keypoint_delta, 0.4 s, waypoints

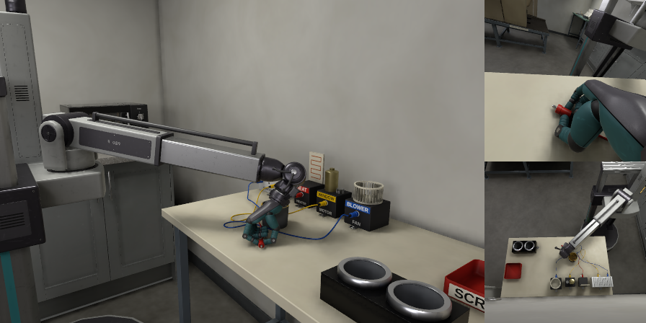R 50 452 940, 5 94 -33, -100 5 0, 0, tips 18 35 103, 19 59 103, 7 34 82, -8 31 74, -17 31 66. Base. Camera 1297, 0 21 98, 100 1 0

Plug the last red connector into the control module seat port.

R501497500504500499495500499t501511494i502489494m500498493r500498494l501499495
